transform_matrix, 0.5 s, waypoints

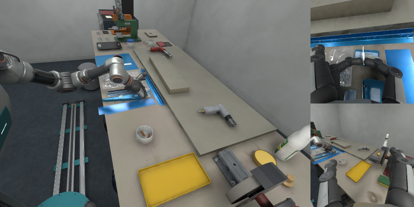R 403 -305 1192, 81 58 -7, 58 -80 12, 126, tips 0 -75 145, 23 74 147, 0 74 147, -23 74 147. L 656 359 911, 69 15 -71, -3 -97 -24, 3, tips 0 13 129, 23 -92 138, 0 -7 131, -23 -92 138. Camera 417 -327 1459, 31 68 -66, 93 -35 8
right matrix: -0.015 0.581 0.814 0.403 0.140 -0.805 0.577 -0.305 0.990 0.123 -0.069 1.192; gripper: 0.126; thumb: 0.000 -0.075 0.145; index: 0.023 0.074 0.147; middle: 0.000 0.074 0.147; ring: -0.023 0.074 0.147
left matrix: 0.723 -0.034 0.690 0.656 -0.188 -0.971 0.150 0.359 0.664 -0.238 -0.708 0.911; gripper: 0.003; thumb: 0.000 0.013 0.129; index: 0.023 -0.092 0.138; middle: 0.000 -0.007 0.131; ring: -0.023 -0.092 0.138

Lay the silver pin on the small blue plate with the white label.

left matrix: 0.723 -0.034 0.690 0.656 -0.190 -0.970 0.151 0.359 0.664 -0.240 -0.708 0.919; gripper: 0.026; thumb: 0.000 0.025 0.129; index: 0.023 -0.099 0.132; middle: 0.000 -0.022 0.131; ring: -0.023 -0.099 0.132
